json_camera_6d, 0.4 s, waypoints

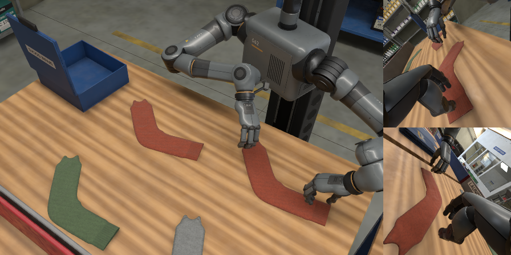R 187 42 1276, -13 80 59, 20 60 -77, 32, tips 17 23 123, 26 71 125, 6 71 124, -15 71 121. L 398 214 1148, 1 69 73, 89 33 -32, 32, tips 17 -23 123, 26 -71 125, 6 -71 124, -15 -71 121. Base. Camera 1045, -1 -69 -72
{"right": {"position": [0.187, 0.042, 1.276], "rotation": [0.971, -0.020, 0.239, 0.202, 0.604, -0.771], "gripper": 0.032, "thumb": [0.017, 0.023, 0.123], "index": [0.026, 0.071, 0.125], "middle": [0.006, 0.071, 0.124], "ring": [-0.015, 0.071, 0.121]}, "left": {"position": [0.398, 0.214, 1.148], "rotation": [0.458, -0.648, 0.609, 0.889, 0.325, -0.322], "gripper": 0.032, "thumb": [0.017, -0.023, 0.123], "index": [0.026, -0.071, 0.125], "middle": [0.006, -0.071, 0.124], "ring": [-0.015, -0.071, 0.121]}, "base": [0.000, 0.000, 0.000]}

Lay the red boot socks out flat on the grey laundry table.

{"right": {"position": [0.228, 0.018, 1.299], "rotation": [0.997, -0.056, 0.051, 0.075, 0.714, -0.696], "gripper": 0.032, "thumb": [0.017, 0.022, 0.124], "index": [0.026, 0.071, 0.125], "middle": [0.006, 0.070, 0.125], "ring": [-0.015, 0.071, 0.121]}, "left": {"position": [0.398, 0.214, 1.148], "rotation": [0.458, -0.648, 0.609, 0.889, 0.325, -0.322], "gripper": 0.032, "thumb": [0.017, -0.022, 0.124], "index": [0.026, -0.071, 0.125], "middle": [0.006, -0.070, 0.125], "ring": [-0.015, -0.071, 0.121]}, "base": [0.000, 0.000, 0.000]}
